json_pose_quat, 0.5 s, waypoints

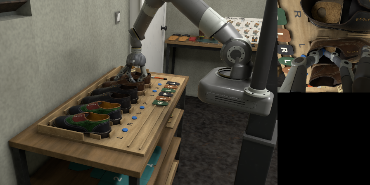R 622 -130 93, 0 0 -100, 98 20 0, 3, tips 0 -15 176, 30 119 162, 0 12 178, -30 119 162. Base. Camera -135 1151 641, 46 -80 -39, -86 -50 2
{"arm": {"position": [0.622, -0.130, 0.093], "rotation": [0.002, 0.634, 0.774, -0.001], "gripper": 0.003, "thumb": [0.000, -0.015, 0.176], "index": [0.030, 0.119, 0.162], "middle": [0.000, 0.012, 0.178], "ring": [-0.030, 0.119, 0.162]}, "base": [0.000, 0.000, 0.000]}

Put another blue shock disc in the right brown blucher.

{"arm": {"position": [0.622, -0.130, 0.137], "rotation": [0.000, 0.634, 0.774, 0.000], "gripper": 0.014, "thumb": [0.000, -0.019, 0.176], "index": [0.030, 0.126, 0.156], "middle": [0.000, 0.018, 0.178], "ring": [-0.030, 0.125, 0.157]}}
